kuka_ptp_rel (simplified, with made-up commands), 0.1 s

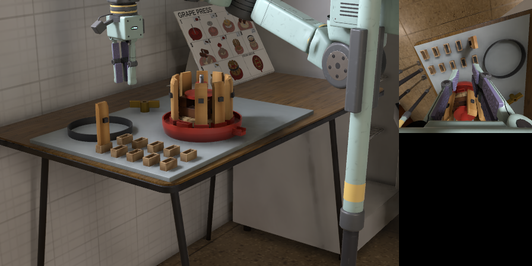R joints 4 108 -79 85 -71 102 -2, 630 355 198, -1 0 -100, 100 -5 -1, 28. Torso joints 571. Camera -679 1269 554, 72 -63 -30, -66 -75 -1

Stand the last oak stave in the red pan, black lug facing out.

PTP_REL {A1 -2.82, A2 -0.79, A3 -1.02, A4 -3.66, A5 -1.19, A6 -0.16, A7 -4.72}
